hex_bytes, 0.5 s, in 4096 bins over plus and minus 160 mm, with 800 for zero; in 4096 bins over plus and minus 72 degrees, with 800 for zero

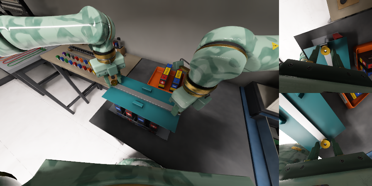R 144 305 157, 0 100 0, 84 0 54, 39. L -113 304 291, 0 100 1, 85 0 53, 39. Base. Head 4 53. Camera 453, 0 80 60, 100 0 0

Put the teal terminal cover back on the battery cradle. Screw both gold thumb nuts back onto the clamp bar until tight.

8028047FC7FF7FF186A587FE7FF802803803186A64800800800800800
